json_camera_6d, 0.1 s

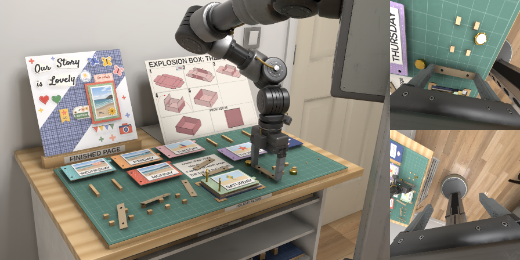R 600 -230 997, -3 93 37, 95 14 -27, 110. L 208 114 1295, -3 93 36, 54 32 -78, 94. Base. Camera 1448, 3 -93 -37
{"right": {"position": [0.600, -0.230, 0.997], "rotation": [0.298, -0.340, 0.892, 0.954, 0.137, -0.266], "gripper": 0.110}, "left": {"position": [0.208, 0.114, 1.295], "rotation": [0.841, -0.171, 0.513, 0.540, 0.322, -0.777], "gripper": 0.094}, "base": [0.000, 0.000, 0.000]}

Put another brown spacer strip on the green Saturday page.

{"right": {"position": [0.600, -0.230, 0.997], "rotation": [0.298, -0.340, 0.892, 0.954, 0.137, -0.266], "gripper": 0.110}, "left": {"position": [0.207, 0.095, 1.286], "rotation": [0.841, -0.173, 0.513, 0.540, 0.322, -0.777], "gripper": 0.088}, "base": [0.000, 0.000, 0.000]}
